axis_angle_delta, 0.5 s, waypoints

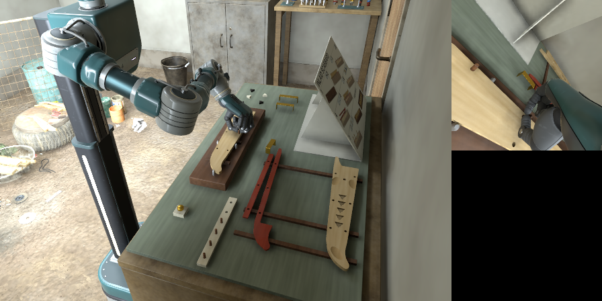R 448 81 58, 1 -25 -97, 100 -1 2, 0, tips 18 36 106, 19 53 108, 7 44 67, -10 41 60, -21 40 54. Base. Camera 747 -844 700, -29 76 -59, 94 32 -4

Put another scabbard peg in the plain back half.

position: 0.0 0.1 -0.3; thumb: 0.1 0.2 -0.2; index: 0.0 -0.2 -0.1; middle: 0.0 0.0 0.0; ring: 0.0 0.0 0.0; little: 0.0 0.0 0.1
